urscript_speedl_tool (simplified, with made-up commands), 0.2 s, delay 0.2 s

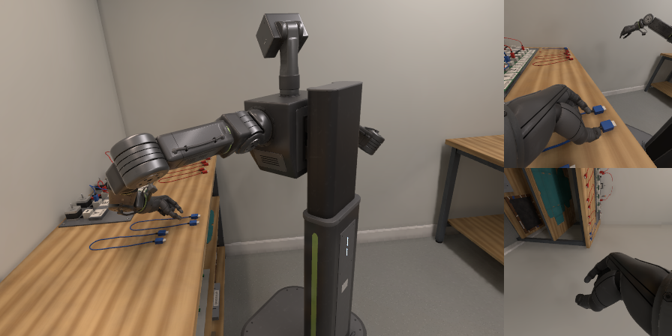R 224 388 1562, -1 70 72, -100 -5 3, 13, tips 13 21 104, 13 57 105, 5 37 62, -8 34 55, -18 33 50. L -272 480 872, 69 72 5, 7 0 -100, 17, tips 12 -19 104, 12 -60 105, 5 -37 62, -8 -34 55, -18 -33 50. Base. Camera 526, -2 36 93, 100 6 0

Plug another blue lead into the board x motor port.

right: speedl(in_tool([0.000, 0.000, 0.000, 0.00, 0.00, 0.00]), a=5)
right: rq_move(213)
right: set_thumb([0.000, 0.000, 0.000])
right: set_index([0.000, 0.000, 0.000])
right: set_middle([0.000, 0.000, 0.000])
right: set_ring([0.000, 0.000, 0.000])
right: set_little([0.000, 0.000, 0.000])
left: speedl(in_tool([-0.002, -0.009, 0.120, -0.01, 0.02, 0.02]), a=5)
left: rq_move(201)
left: set_thumb([0.000, 0.000, 0.000])
left: set_index([0.000, 0.000, 0.000])
left: set_middle([0.000, 0.000, 0.000])
left: set_ring([0.000, 0.000, 0.000])
left: set_little([0.000, 0.000, 0.000])
set_base([0.000, 0.000, 0.00])
